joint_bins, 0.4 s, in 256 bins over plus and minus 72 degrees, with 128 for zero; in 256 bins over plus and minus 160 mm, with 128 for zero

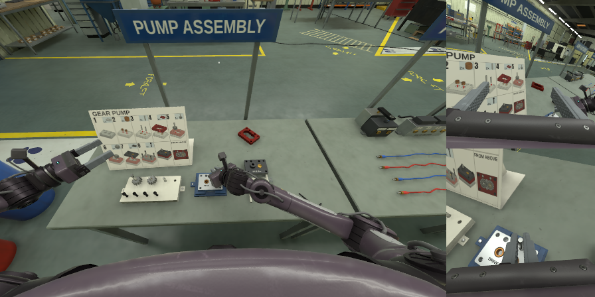R joints 21 34 -61 113 -7 -52 -131, 473 23 85, 63 39 -67, 52 -85 0, 9. L joints -23 38 47 104 -65 31 -131, 457 392 282, 75 -66 -7, -63 -74 24, 110. Torso joints 850. Base. Camera 129 -1 675, 62 -3 -78, -4 -100 0

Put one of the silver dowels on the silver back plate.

128 128 123 123 134 131 125 1 128 128 128 128 128 128 128 255 128 128 128 128
